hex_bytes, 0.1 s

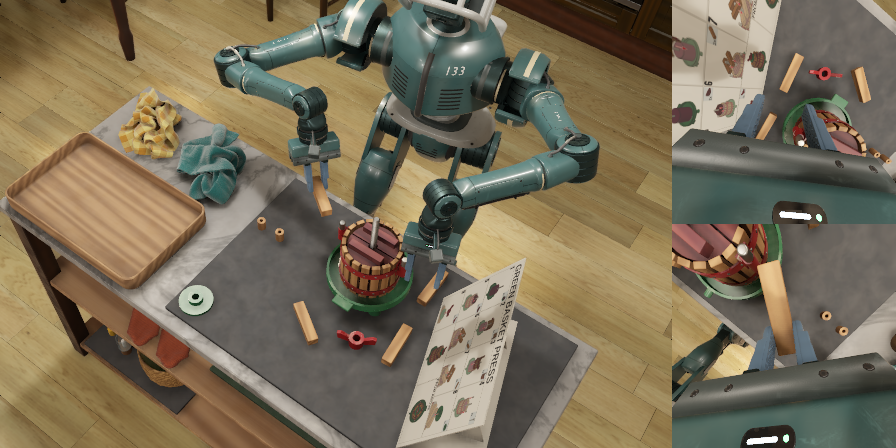R 8 1395 1162, 10 94 -33, -96 0 -29, 24. L 233 1356 882, -7 96 -25, -95 1 31, 51. Base. Camera 1594, 3 80 60, 100 -4 0

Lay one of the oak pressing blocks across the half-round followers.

8637C77C37B28028D2FFF7EE81B9167E97CC859889800800800
